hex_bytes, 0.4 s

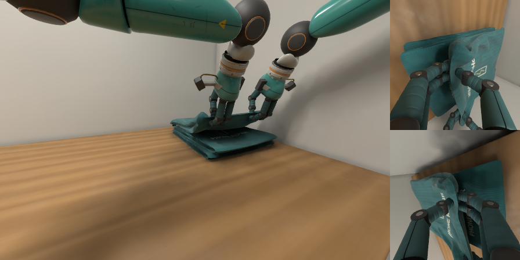R 210 75 496, -15 83 53, 23 55 -80, 2, tips 0 -9 143, 12 10 145, -12 10 145. L 59 75 417, -16 83 53, -23 -55 80, 3, tips 0 8 142, 12 -12 146, -12 -12 146. Base. Head 0 15. Camera 181, 0 26 97, 100 0 0

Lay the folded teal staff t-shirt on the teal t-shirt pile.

82793085B7B58077FDFFF8008008008008008008008008007D46CE85284680B806FFF800800800800800800800800800800800800800800
